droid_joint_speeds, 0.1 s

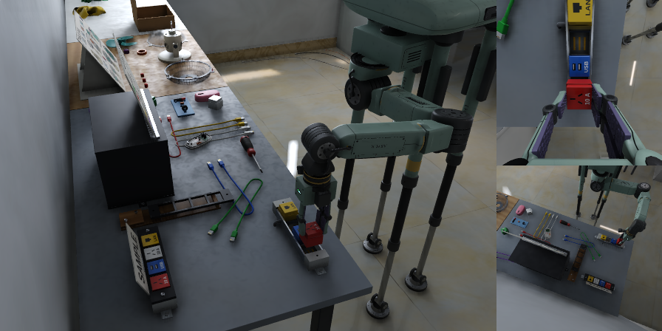R joints -83 98 82 99 81 96 86, 655 276 860, 0 0 -100, -97 22 0, 40. Torso joints 589. Base. Camera 1228 904 1632, -43 -70 -57, -85 53 0

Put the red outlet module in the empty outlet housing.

[-0.01, -0.07, 0.08, 0.04, 0.08, -0.07, -0.02, 0.70, 0.000, 0.000, 0.000, 0.00]
